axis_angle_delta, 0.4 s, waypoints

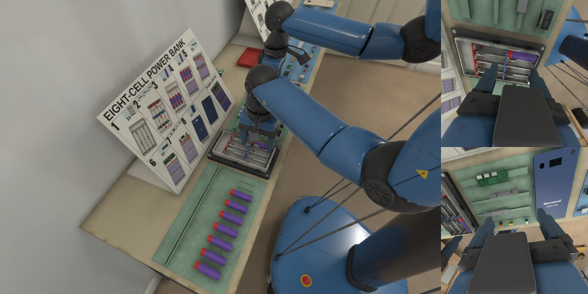R 421 -217 104, 0 0 -100, 0 -100 0, 94. L 392 -9 60, 0 0 -100, -100 1 0, 69. Base. Camera 270 422 626, 30 -53 -79, -91 -42 -7

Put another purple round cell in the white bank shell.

right position: 0.0 0.0 0.0
left position: -0.9 13.4 -0.5; rotation: 0.76 0.09 0.65 0.1; gripper: 7.5
base: 0.0 0.0 0.0
